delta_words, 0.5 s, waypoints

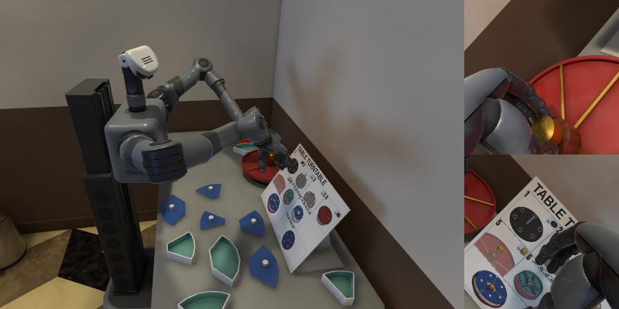R 159 589 913, 0 100 0, 91 0 42, 56, tips 17 11 124, 27 83 125, 6 83 125, -13 40 66. L 212 734 1254, -1 100 1, -99 -1 12, 25, tips 15 -24 123, 25 -67 124, 6 -63 124, -14 -42 56. Base. Camera 841, 1 51 86, 100 -2 0

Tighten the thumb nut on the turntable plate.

R near 1 tipaway 0t500500500i500501500m500500500r500501499 L left 2 down 2 near 5 tipnear 1 cw 31 tipleft 1 close 15t503481495i499512496m500509496r500500500 B500500500
